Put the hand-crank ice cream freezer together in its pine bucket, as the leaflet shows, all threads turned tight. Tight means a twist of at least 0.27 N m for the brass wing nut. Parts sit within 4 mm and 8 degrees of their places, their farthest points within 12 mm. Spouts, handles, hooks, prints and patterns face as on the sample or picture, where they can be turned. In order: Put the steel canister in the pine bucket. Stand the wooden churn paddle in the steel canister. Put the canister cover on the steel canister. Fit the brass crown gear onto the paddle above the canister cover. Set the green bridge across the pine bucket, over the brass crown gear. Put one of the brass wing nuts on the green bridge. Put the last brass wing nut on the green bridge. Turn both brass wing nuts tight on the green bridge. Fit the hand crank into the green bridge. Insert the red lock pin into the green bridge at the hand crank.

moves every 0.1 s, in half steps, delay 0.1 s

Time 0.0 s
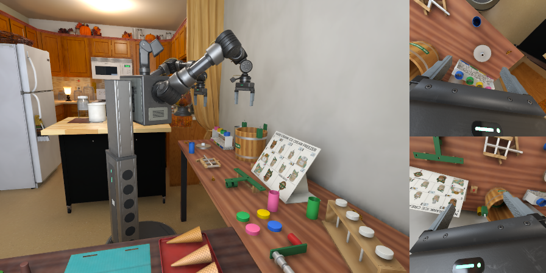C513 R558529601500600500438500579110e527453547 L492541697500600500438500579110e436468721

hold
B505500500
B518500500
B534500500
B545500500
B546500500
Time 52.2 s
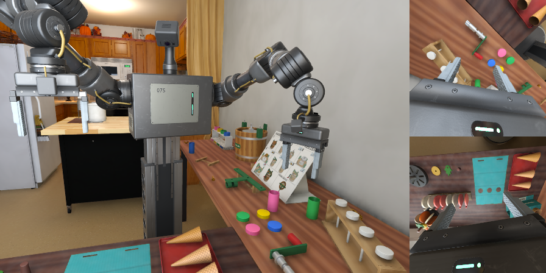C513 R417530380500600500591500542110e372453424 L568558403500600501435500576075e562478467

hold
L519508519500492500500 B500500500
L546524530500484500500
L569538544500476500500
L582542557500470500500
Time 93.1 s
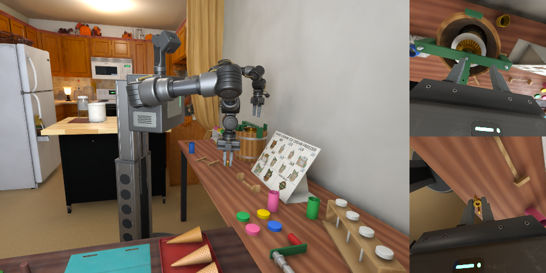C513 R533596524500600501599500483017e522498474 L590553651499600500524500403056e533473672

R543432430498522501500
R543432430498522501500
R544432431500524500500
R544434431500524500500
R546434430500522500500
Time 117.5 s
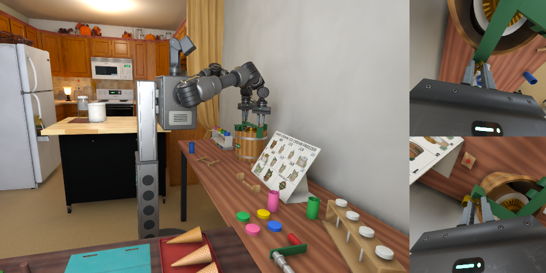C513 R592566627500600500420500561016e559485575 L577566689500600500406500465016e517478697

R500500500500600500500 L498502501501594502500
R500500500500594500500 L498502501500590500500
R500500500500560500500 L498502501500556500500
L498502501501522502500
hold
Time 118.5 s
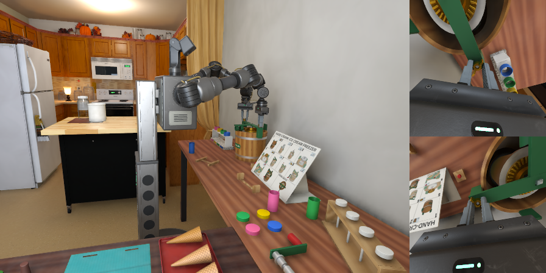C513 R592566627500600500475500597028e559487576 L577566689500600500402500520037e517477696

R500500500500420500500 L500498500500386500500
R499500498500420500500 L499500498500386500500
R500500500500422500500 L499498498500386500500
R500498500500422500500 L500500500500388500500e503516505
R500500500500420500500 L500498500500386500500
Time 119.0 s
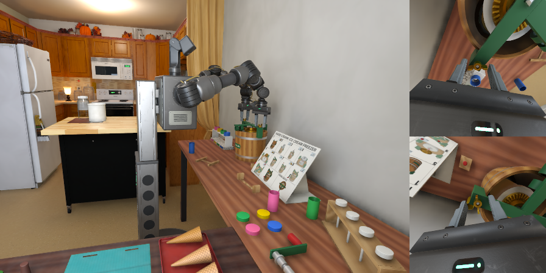C513 R592566627500600500421500562048e558483575 L577566689500600500425500433048e517482698

R499500498501420502500 L500500500500386500500e502500499
R500498500500422500500e499496498 L499500498500386500500
R499500498500420500500 L499498498500386500500e501496497
R500502500500420500500e500502500 L500500500500386500500e500494496
R500498500500420500500e502502499 L500498500500384500500e501494497
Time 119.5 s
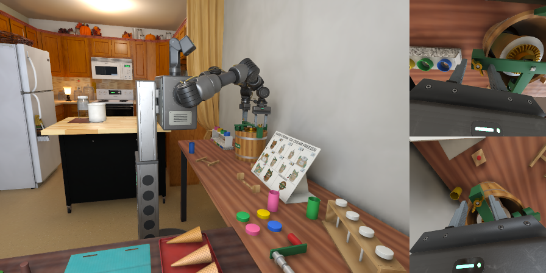C513 R592566627500600500401500487048e557480575 L577566689500600500529500404048e517482699

R500500500500420500500 L499500498500384500500e502500499
R500500500500422500500e500500500 L500500500500386500500e500500500
R500500500500422500500 L500498500500388500500e502502499
R500500500500420500500e502500499 L500498500500386500500e499498498
R499500498500420500500e503504498 L500500500500386500500
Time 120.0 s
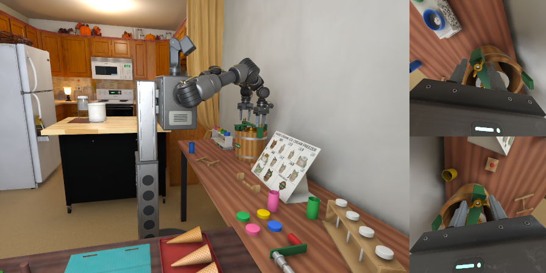C513 R592566627500600500429500429048e557480575 L577566689500600500594500467048e517482699

R499498498500420500500 L500500500500386500500e500500500
R500500500500420500500e498498501 L500500500500386500500e501496497
R498500501500422500500e501504502 L499498498500386500500
R500500500500422500500e503506501 L497498499500384500500e500500500
R500500500500420500500 L500500500500386500500e498500501
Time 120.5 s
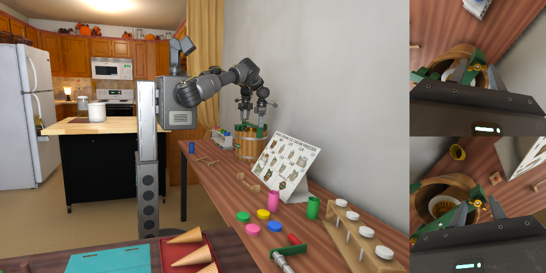C513 R592566627500600500501500400048e557481575 L577566689500600500569500573048e517483699

R500500500500420500500e500500500 L500498500500388500500e501496497
R499498498500422500500 L499500498500386500500e501496497
R500500500500422500500e500502500 L499498498500386500500
R500500500500420500500e501504502 L500500500500386500500e501504502
R500500500500424500500 L500500500500392500500
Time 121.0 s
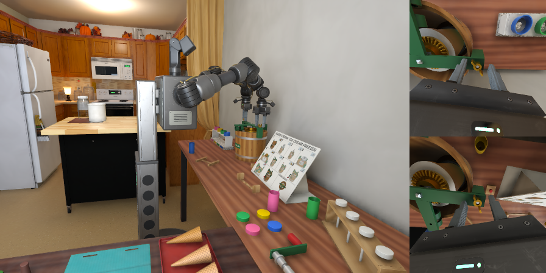C513 R592566627500600500567500426048e557481575 L577566689500600500473500596048e517483699

R500498500500446500500 L500498500500426500500e499502503
R499500498500472500460e501504502 L500500500500464500460
R500498500500496500460 L500498500500500500460
R500500500500514500460 L499500498500526500460
R500500500500542500471 L500500500500564500462
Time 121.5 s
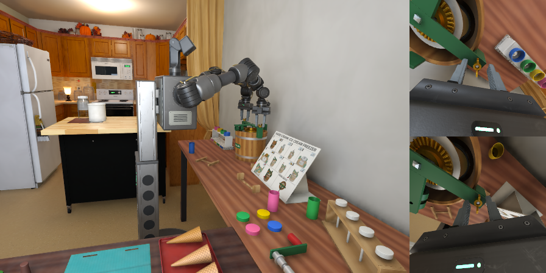C513 R592566627500600500587499451029e557481575 L577566689500600500435499576038e518483699

R499502498500568500500 L500500500500596500500e496480493
R499502498500580500500 L498500501500610500500
R499502498500582500500 L498500501500614500500
R499502498500582500500 L498500501500616500500
R499502498500584500500e503508501 L498500501500616500500e499496498
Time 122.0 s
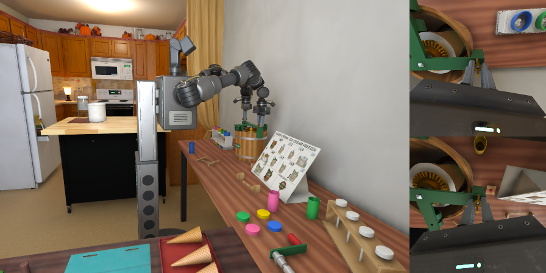C513 R592566627500600500548500412016e558484575 L577566689500600500510500599016e517479697

R499502498500584500500e501498497 L498500501500614500500
R499502498500584500500 L498500501500616500500e501502502
R499502498500582500500e502502499 L498500501500616500500e502506503
R499502498500582500500e500498500 L498500501501614502500
R499502498500582500500 L498500501501614502500e501500497
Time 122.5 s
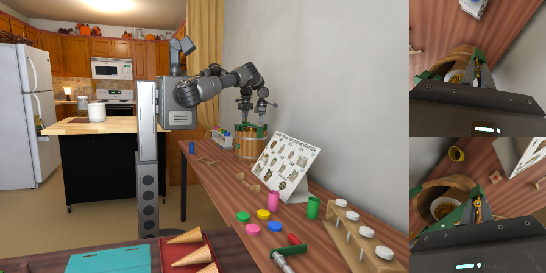C513 R592566627500600500475500403016e559485575 L577566689500600500592500540016e517479697

R499502498500582500500e502500499 L498500501500614500500e502506503
R500502500500584500500 L498500501500616500500
R500502500500582500500e500500500 L497500499501616502500e501498497
R499502498500582500500e499496498 L497500499501614502500e501506502
R499502498499584498500 L497500499500616500500
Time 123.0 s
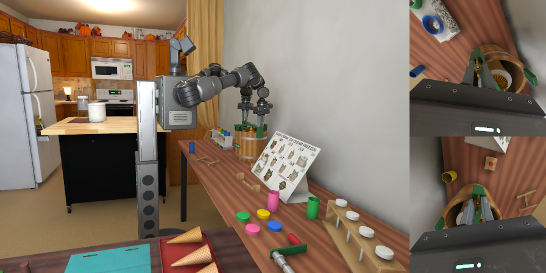C513 R592566627500600500412500453016e559485575 L577566689500600500574500432016e517479697

R499502498499582498500e500502500 L498500501501614502500e501498497
R500502500500582500500e498498501 L498500501501616502500e502504499
R500502500500582500500 L498500501500616500500
R500502500499584498500e498500501 L498500501501618502500e501498497
R500502500499584498500 L498500501501616502500e501504502
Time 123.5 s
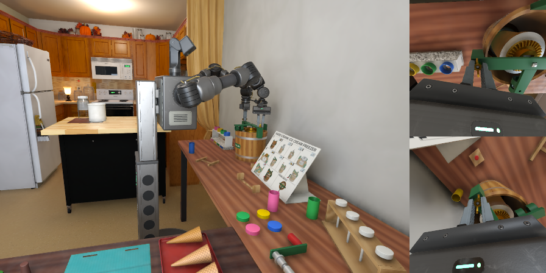C513 R592566627500600500402500518016e559486575 L577566689500600500490500401016e517478697

R500502500500582500500e499498503 L498500501500616500500
R500502500500580500500e498498501 L498500501501614502500e499496498
R500502500500582500500 L498500501503616501500e501506502
R500502500498584501500 L498500501500616500500
R500502500498582501500e498504504 L498500501500614500500
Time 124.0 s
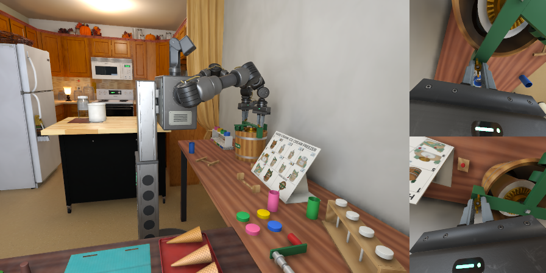C513 R592566627500600500441500581016e559486575 L577566689500600500408500460016e517479697

R500502500499582498500 L498500501502614499500
R500502500499576498500 L498500501502606499500
R500502500500548500500 L498500501503570501500
R499502498500518500500
hold
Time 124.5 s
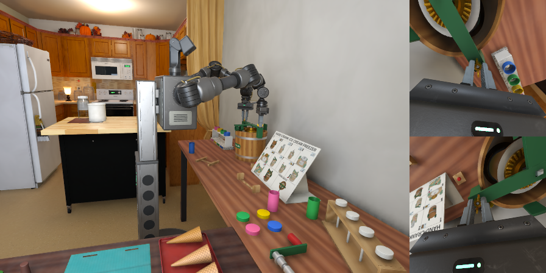C513 R592566627500600500503500600016e560488575 L577566689500600500412500548016e516475694

L498500501500500500500
hold
R500502500498492501532 L499500503500492500532
R500502500500452500500 L499500503500452500500
R500502500500410500500 L498500501500410500500
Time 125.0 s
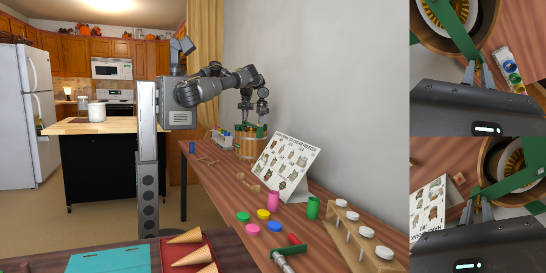C513 R592566627500600500499500600026e559488576 L577566689500600500411500546017e516474694

R500498500500388500500e492472498 L500500500500388500500
R500500500500384500500 L501500497500386500500
R499498498500384500500 L500498500500386500500
R497500499500384500500 L500498500500384500500
R498500501500386500500e496490500 L499500498500384500500
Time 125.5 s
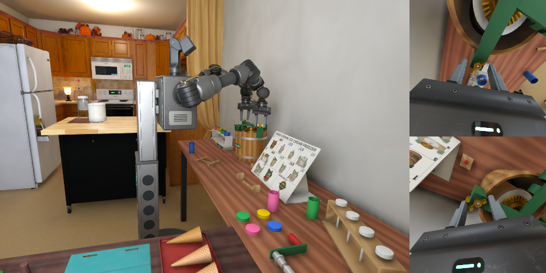C513 R592566627500600500415500552048e558483575 L577566689500600500414500449048e517480697

R500498500500386500500e498498501 L500502500502386499500e502508503
R500500500500386500500e500500500 L500502500502386499500e501498497
R502500499500386500500 L501498497500386500500
R499500498500386500500e500498500 L499498498500384500500e500500500
R499498498500386500500e502502499 L500500500500386500500e500496500
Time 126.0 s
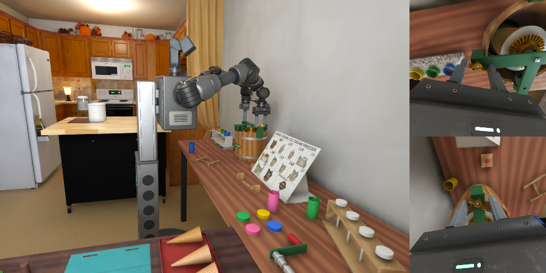C513 R592566627500600499412500453048e557481575 L577566689500600500501500400048e517483699

R500500500500386500500e502504499 L500500500500386500500e500496500
R500500500500386500500e500502500 L500500500500386500500e498500501
R500500500500384500500e500500500 L500500500500386500500e498498501
R500500500500384500500e498498501 L499500498500384500500e498498501
R500500500500384500500e498500501 L499500498500384500500e500498500
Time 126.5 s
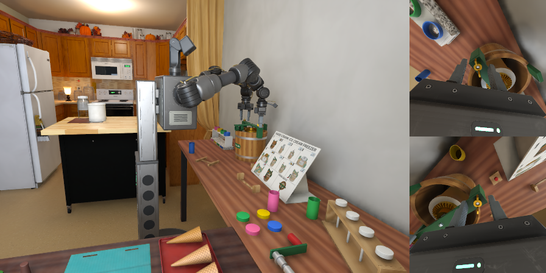C513 R592566627500600500497500400048e557481575 L577566689500600500587500451048e517482698

R499500498500386500500e500502500 L498500501500386500500e501502502
R500500500500384500500e502502499 L500500500500384500500e500500500
R500500500501384502500e500498500 L500500500500384500500e500502500
R500500500501386502500e498498501 L500498500500386500500e500500500
R499498498500386500500e500500500 L498500501500384500500e500500500
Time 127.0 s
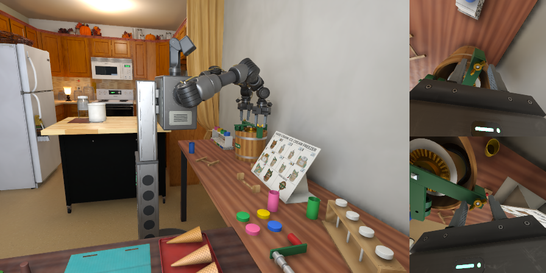C513 R592566627500600500590500456048e557481575 L577566689500600500581500559048e517482699

R499498498500384500500e500502500 L500500500500384500500e501502502
R500500500500386500500e500502500 L499500498500386500500e502500499
R500500500500386500500e498498501 L500500500500386500500e499496498
R500500500500384500500e500498500 L500498500500386500500e500498500
R500500500500384500500e499496498 L500498500500384500500
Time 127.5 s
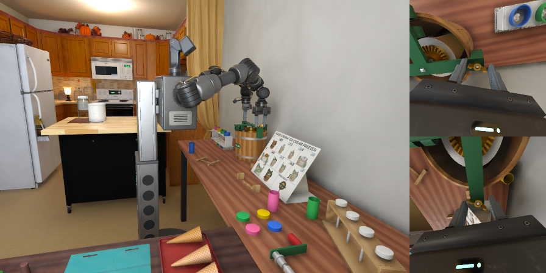C513 R592566627500600500583500556048e557480575 L577566689500600500489500599048e517482698

R500500500500390500500 L499500498500390500500e501504502
R500500500500416500500 L499502498500424500500
R499498498500450500460 L500498500500464500460
R499500498500490500460 L500498500500496500460
R500500500500526500460 L500498500500524500460
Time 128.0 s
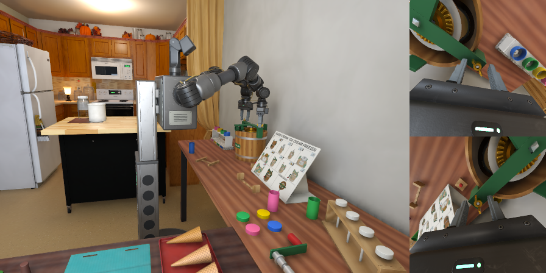C513 R592566627500600500536500593030e556478575 L577566689500600500438500579044e518483699

R500500500500568500471 L500500500500562500460
R500500500500598500500 L500500500500596500471e497482492
R500500500500614500500 L498500501500614500500
R500500500500618500500 L498500501500618500500
R499500498500614500500 L498500501500614500500
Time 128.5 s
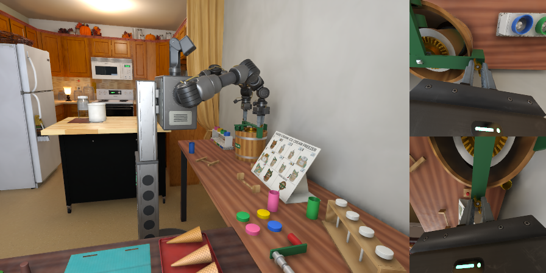C513 R592566627500600500589500546017e557482575 L577566689500600500504500600017e517480697

R499500498500614500500e506516498 L498500501500614500500e499496498
R499500498500616500500e503506498 L498500501500616500500e499504503
R499500498500616500500e502502499 L498500501500616500500
R499500498500614500500e500500500 L498500501500616500500e502498499
R499500498500616500500e500500500 L498500501500616500500e500506504
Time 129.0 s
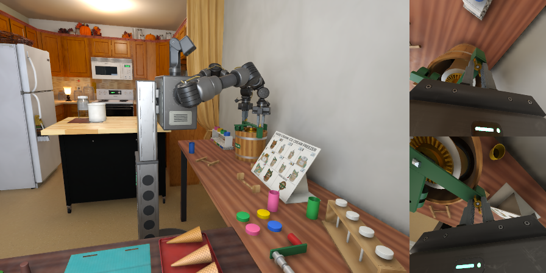C513 R592566627500600500584500446017e559486575 L577566689500600500589500546017e517478696

R499500498500614500500e500498500 L498500501500614500500
R499500498500616500500e500498500 L498500501500616500500e500500500
R499500498500614500500e500500500 L498500501500614500500e500506504
R499500498500614500500e502498499 L498500501500614500500
R499500498500614500500e499502503 L498500501500614500500e501498502
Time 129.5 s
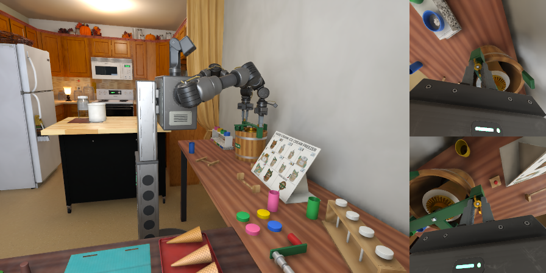C513 R592566627500600500485500401017e559485575 L577566689500600500579500438017e517478696

R499500498500614500500e499502503 L498500501500616500500e502506503
R499500498500614500500e501500502 L498500501500614500500
R499500498498616501500e498500504 L498500501500614500500e500500500
R500500500498614501500e498500504 L498500501500614500500e501506502
R500500500498616501500e497498502 L498500501500616500500
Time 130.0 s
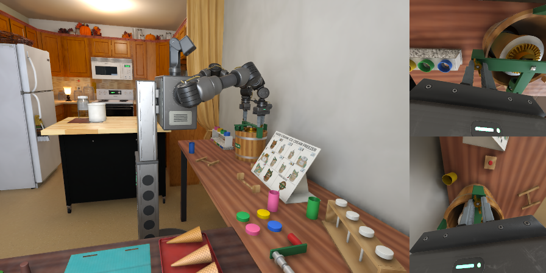C513 R592566627500600500411500454017e559486575 L577566689500600500496500400017e517478697

R500500500498616501500 L498500501500616500500e500498500
R500500500498616501500e499504503 L498500501500616500500e501506502
R500500500498616501500e498498501 L498500501500616500500e501504502
R500500500498614501500e498498504 L498500501500616500500e500500500
R500500500500614500500e499502503 L498500501500616500500
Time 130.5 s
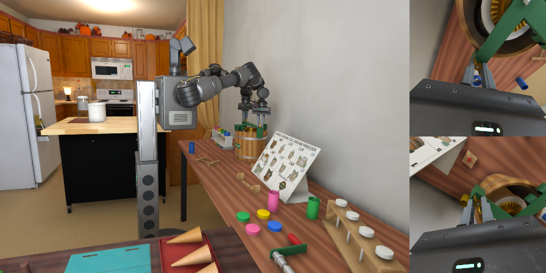C513 R592566627500600500422500563017e559486575 L577566689500600500407500463017e517479697

R500500500500614500500 L498500501500614500500
R500500500500616500500 L498500501500616500500
R500500500500608500500e502510503 L498500501500608500500
R500500500500568500500 L498500501500568500500
hold
